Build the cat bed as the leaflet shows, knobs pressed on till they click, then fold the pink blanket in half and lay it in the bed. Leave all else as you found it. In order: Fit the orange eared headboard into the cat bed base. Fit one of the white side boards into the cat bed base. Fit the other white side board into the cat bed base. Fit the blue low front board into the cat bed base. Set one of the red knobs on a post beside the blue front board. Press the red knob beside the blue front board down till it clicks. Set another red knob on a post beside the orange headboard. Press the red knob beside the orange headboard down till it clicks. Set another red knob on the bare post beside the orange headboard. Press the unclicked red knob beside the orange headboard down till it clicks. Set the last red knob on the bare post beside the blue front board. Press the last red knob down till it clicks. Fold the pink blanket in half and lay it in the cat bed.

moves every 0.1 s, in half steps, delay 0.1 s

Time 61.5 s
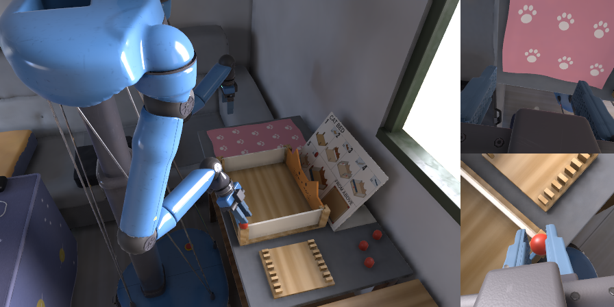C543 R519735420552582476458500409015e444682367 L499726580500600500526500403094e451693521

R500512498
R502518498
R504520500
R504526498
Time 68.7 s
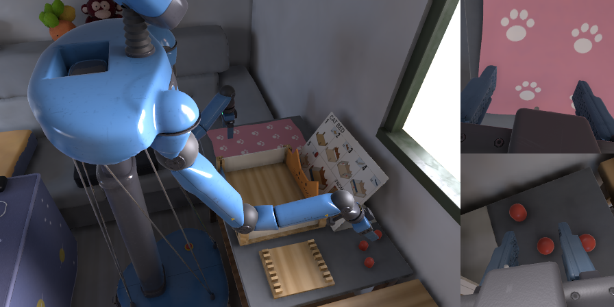C543 R634750419564576507511500401050e515719409 L499764580500600500526500403094e451731521

R569524550500478494500
R547538551500484496500
R523546533500490498500
R506542512
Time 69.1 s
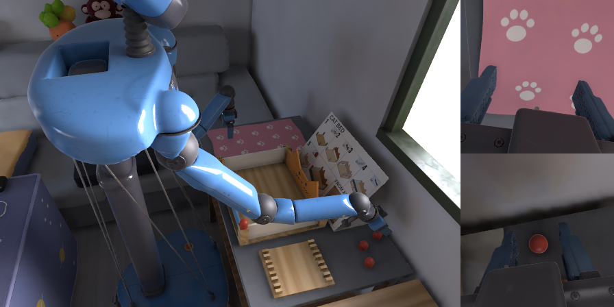C543 R648756429565574517525500403050e529709411 L499764580500600500526500403094e451731521

R498526502
hold
hold
hold
R502520504
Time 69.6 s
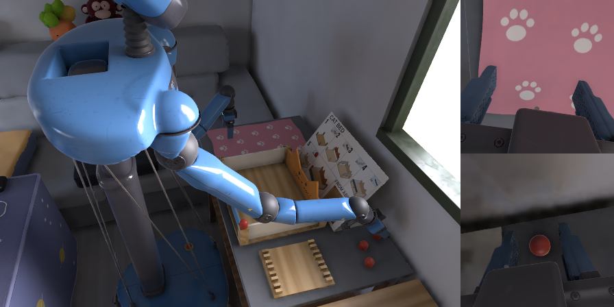C543 R648761429565574517526500403050e531708412 L499764580500600500526500403094e451731521

R504540504502500502500
R502544502
R500538500500500500500
R500522500
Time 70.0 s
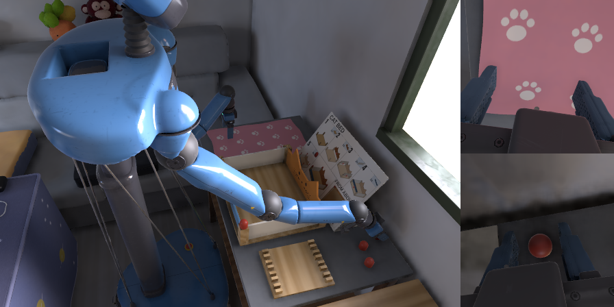C543 R648768430564574518526501403050e533705412 L499764580500600500526500403094e451731521

hold
hold
hold
hold
R498500500500500500460
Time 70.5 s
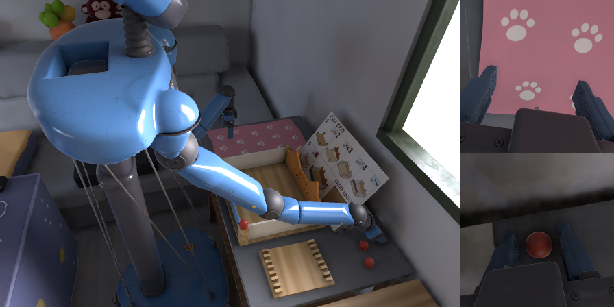C543 R648770430564574518526500403050e534704412 L499764580500600500526500403094e451731521

R498500500500500500460
R500500500500500500460
hold
hold
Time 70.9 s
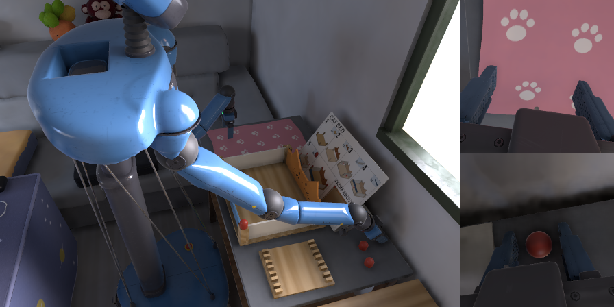C543 R648771430564574518526500403048e534705412 L499764580500600500526500403094e451731521

R500500500500500500460
hold
hold
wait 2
R500476500
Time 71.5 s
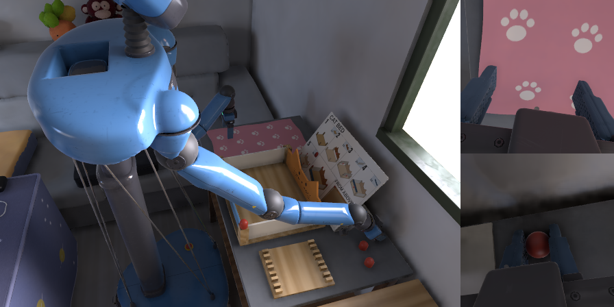C543 R648771430565574518526500403029e534704412 L499764580500600500526500403094e451731521

R500448500
R498422500
R494404498
R480402495
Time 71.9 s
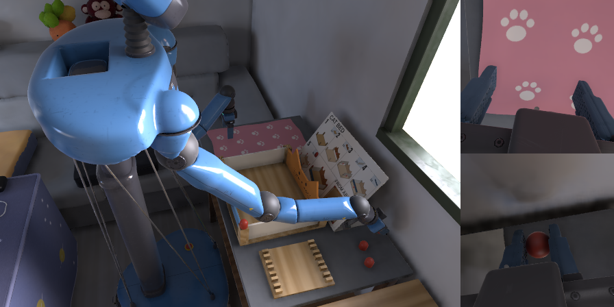C543 R648758430565574518526500403029e531707412 L499764580500600500526500403094e451731521

R466406493
R446418491
R430428490
R420440498
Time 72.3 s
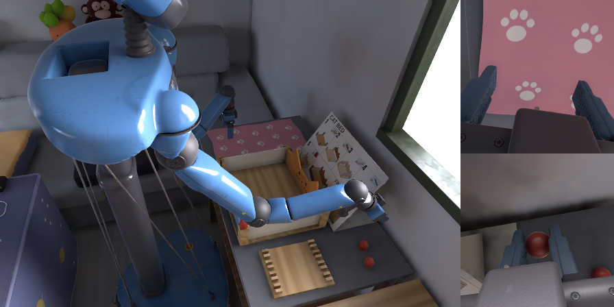C543 R639738428565574518526500403029e525713411 L499764580500600500526500403094e451731521

R416450512
R421464540
R432476566
R448488585
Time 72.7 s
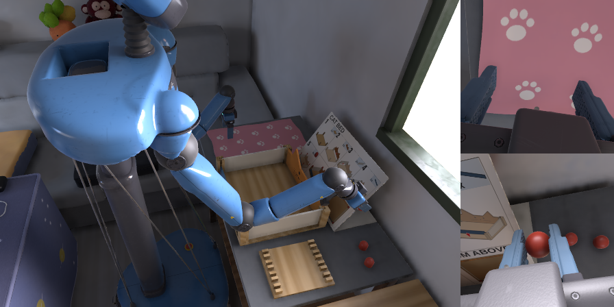C543 R621728434565574518526500403029e514720412 L499764580500600500526500403094e451731521

R459496595
R463498597
R463500597
R463500597
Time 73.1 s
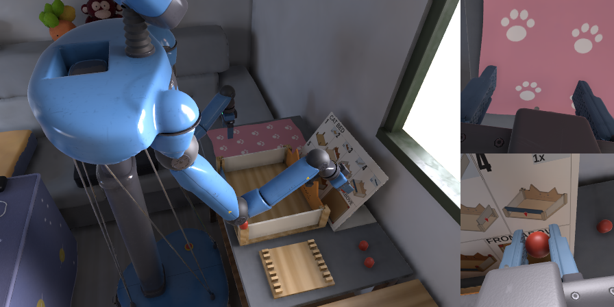C543 R613727451565574517526500403029e509722419 L499764580500600500526500403094e451731521

R463500597
R463498597
R463498597
R465498597
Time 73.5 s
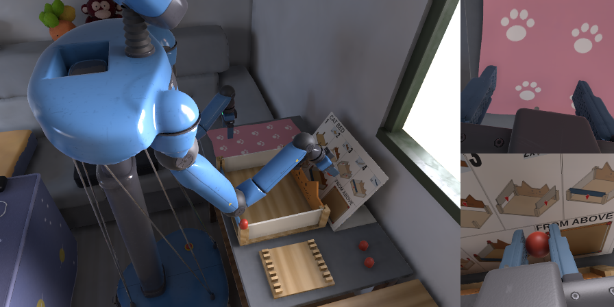C543 R604727476565574517526500403029e506721427 L499764580500600500526500403094e451731521

R465500595
R465504591
R468510583
R479524553
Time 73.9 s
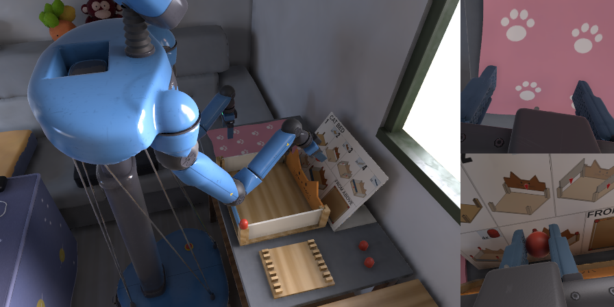C543 R596728496565574517526500403029e505719437 L499764580500600500526500403094e451731521

R491534524
R498524506
R500508500
hold
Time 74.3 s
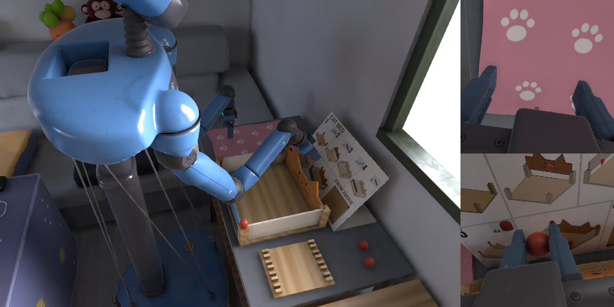C543 R595733502565574518526500403029e503718439 L499764580500600500526500403094e451731521

hold
hold
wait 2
R498498500
hold
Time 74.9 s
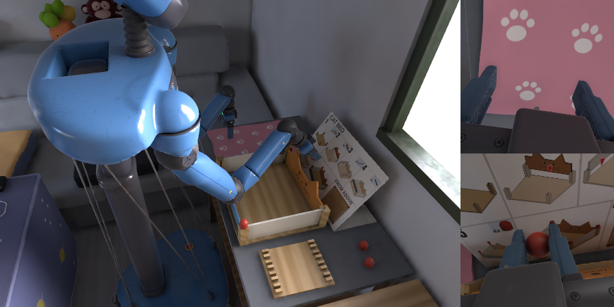C543 R595733502564574518526500403029e503718439 L499764580500600500526500403094e451731521

R500498500
hold
hold
R500494498 L500494500
R498482500e500484500 L500482500e500484500
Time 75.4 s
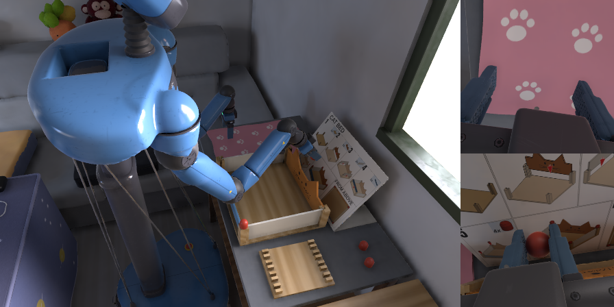C543 R594733502564574518526500403029e503718439 L499764580500600500526500403094e451731521

R498468500e500466500 L500468500e500466500
R500464500e500460500 L500464500e498460498
R500474498e500472500 L498474498e498470498
R500486500 L498488498
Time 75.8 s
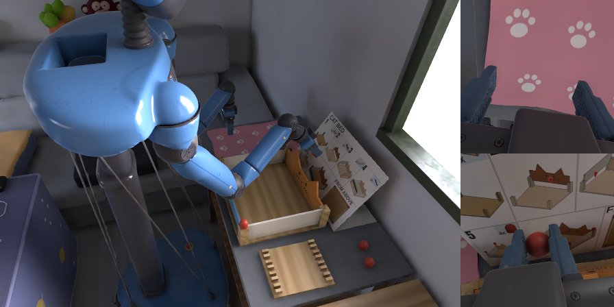C543 R594726502564574518526500403029e503713439 L499757580500600500526500403094e451725522

R500496500 L500496500
hold
hold
hold
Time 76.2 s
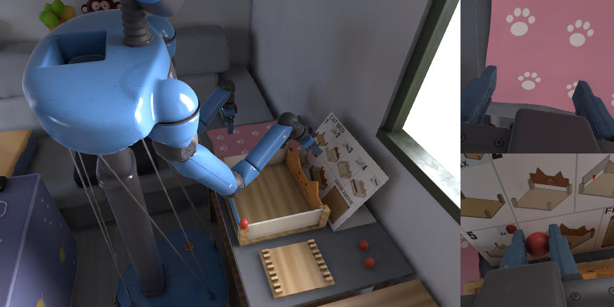C543 R594726502564574518526500403029e503711439 L499756580500600500526500403094e451723521

R484500518500504500500
R467504539500506500500 L500500500
R452508563500510500500
R442508576500512500500
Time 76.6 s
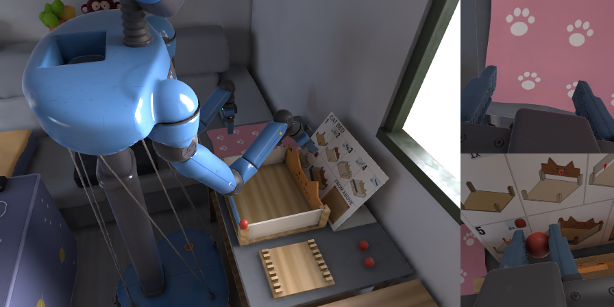C543 R590726507565574515523500403029e502711441 L499756580500600500526500403094e451723521

R436508582500512500500
R436512580500514500500
R442524572500512500500
R454536559500508500500
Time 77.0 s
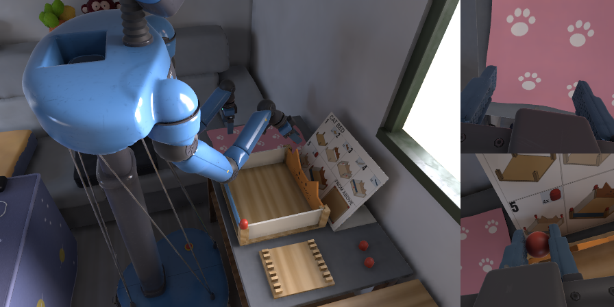C543 R578728523566574509514500401029e498706452 L499757580500600500526500403094e451723522

R473544535500504500500
R488542514
R496526502
hold
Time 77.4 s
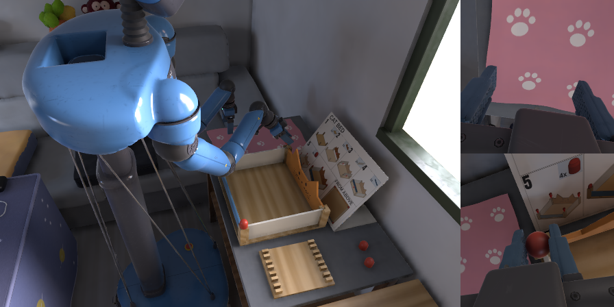C543 R571737532567574506509500400029e496704457 L499757580500600500526500403094e451723522

R500500498
R500500500500502500500
R500500500
hold
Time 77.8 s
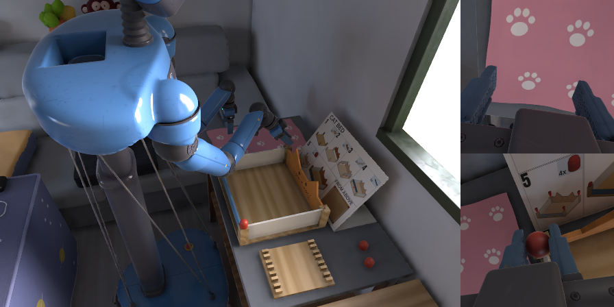C543 R571738532567574506509500400029e496704457 L499757580500600500526500403094e451723521

hold
R502506500
R504512500
R504516500
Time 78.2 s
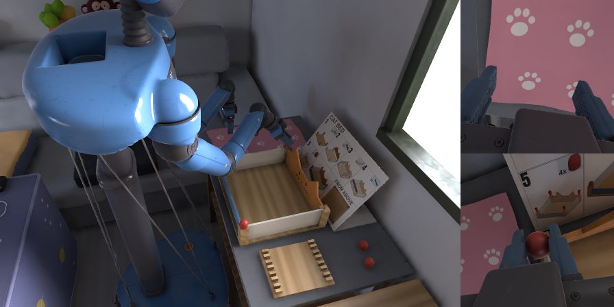C543 R571740532567574506509500400029e496704457 L499756580500600500526500403094e451723522

R500518500
hold
R500502500
hold
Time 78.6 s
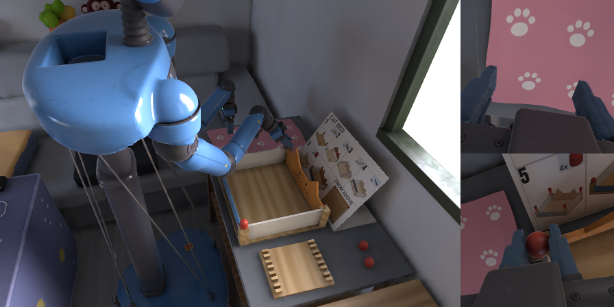C543 R572742532567574506509500400029e496704457 L499757580500600500526500403094e451723522

hold
R500502500500500500510
R500504500500500500509
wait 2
R500500500
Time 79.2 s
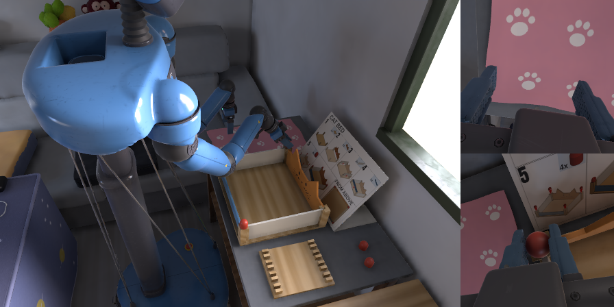C543 R572743532567574506509500400029e496704457 L499756580500600500526500403094e451723522

hold
hold
R500496498
R500478498
R500462500
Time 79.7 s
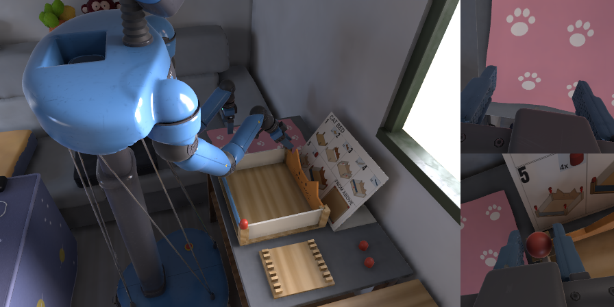C543 R572743532567574506509500400038e496704457 L499757580500600500526500403094e451723522

R500464500
R500474500500500500462
R502486498
R502492498
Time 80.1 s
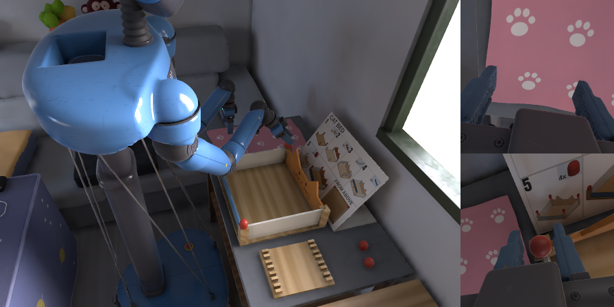C543 R572736531567574506509500400038e496703458 L499757580500600500526500403094e451723522

R502498500
R500504500
R500512500
R502516500
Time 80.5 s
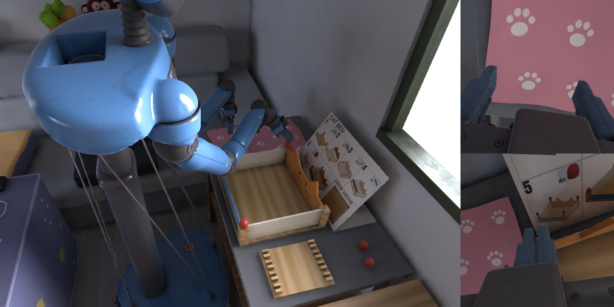C543 R572735531567574506509500400000e496703458 L499757580500600500526500403094e451723522

R504520500
R506526498
R504526498
R504522498
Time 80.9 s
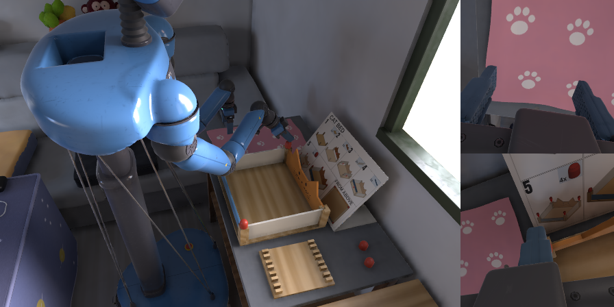C543 R572736532568573507509501400000e496703458 L499756580501600500526500403094e451723521

R502508498
R498494498
R498492500
hold
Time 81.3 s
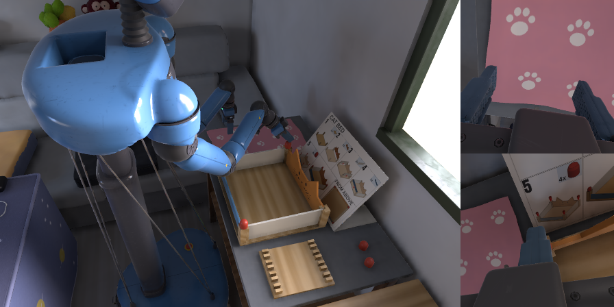C543 R572736531567574506509500400000e496704458 L499757580500600500526500403094e451724521

hold
hold
R502472496500500500540
R504450486500500500540
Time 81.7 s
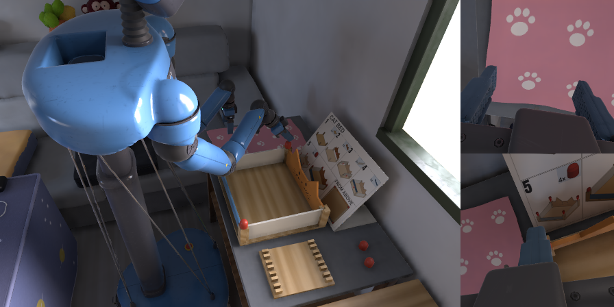C543 R572735531567574506509500400000e496703458 L499756580500600500526500403094e451723522

R511452454500500502540
R518466422500500504540
R523480403500500502540
R525496395500500502534
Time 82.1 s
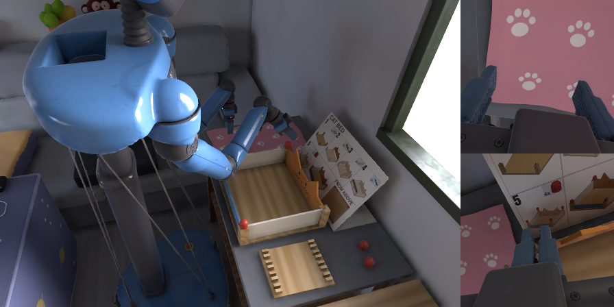C543 R574726522566575506509500400016e497706453 L499757580500600500526500403094e451723522

R527502393498500504500
R527502395
R529502395500502502500
R533504397500502502500
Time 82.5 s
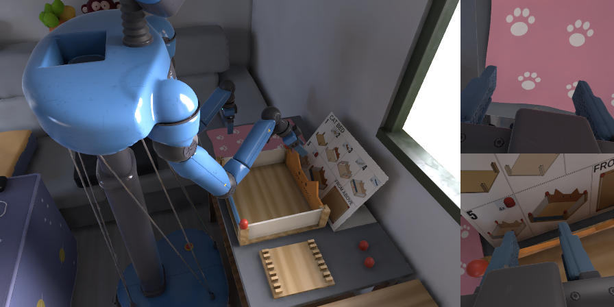C543 R580725499564577506510500400050e496714439 L499756580500600500526500403094e451723522

R537502397498500504500
R541502399
R547502401500500502500
R551502403500502502500
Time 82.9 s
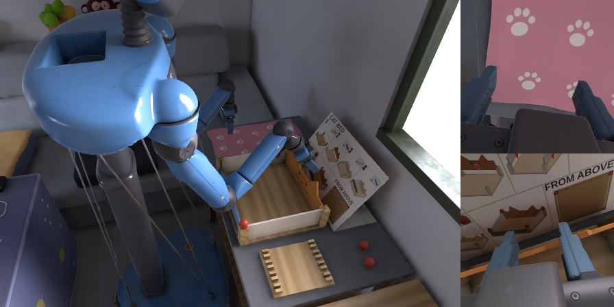C543 R588726476562578506510500400050e497718428 L499756580500600500526500403094e451723522

R555500405500502502500
R557502410498500504500
R560502412
R566500414500500502500
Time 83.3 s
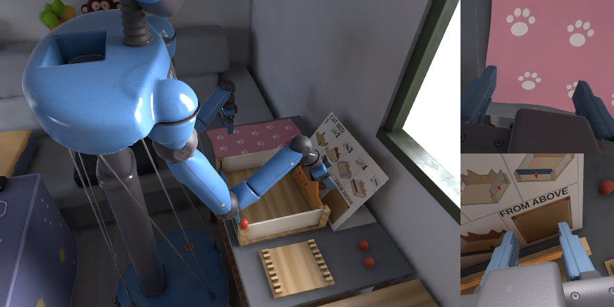C543 R600727455560580506509500400050e501718421 L499756580500600500526500403094e451723522

R568500416500500502500
R568502416500502502500
R566508418500502502500
R564516422500500502500
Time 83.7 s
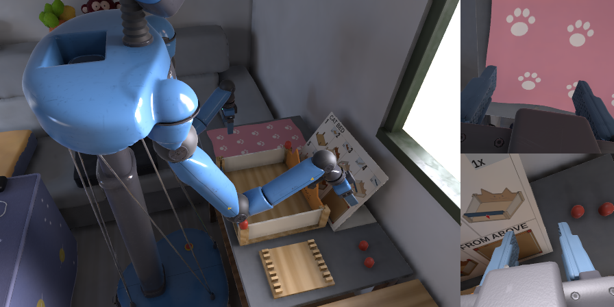C543 R613727439559581506509500400050e510714416 L499756580500600500526500403094e451723522

R556534430498500502500
R548554439498500502500
R533572457
R521582475500500500500
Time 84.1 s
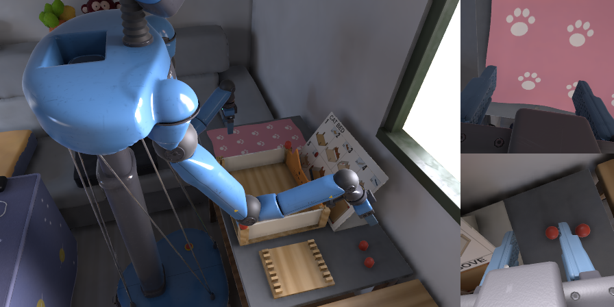C543 R628735421557582505509500400050e518710410 L499756580500600500526500403094e451723522

R508588488
R502586498
R498576502
R498556502
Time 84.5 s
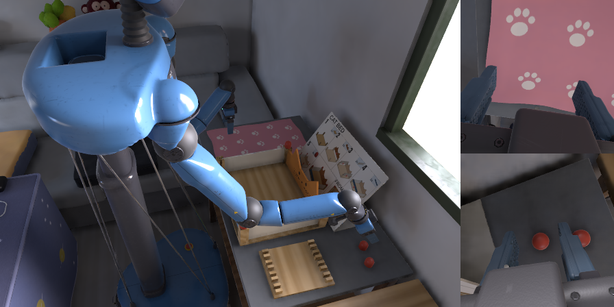C543 R631753417557582505509500400050e518711409 L499756580500600500526500403094e451723521

R498530502
hold
hold
R498500500
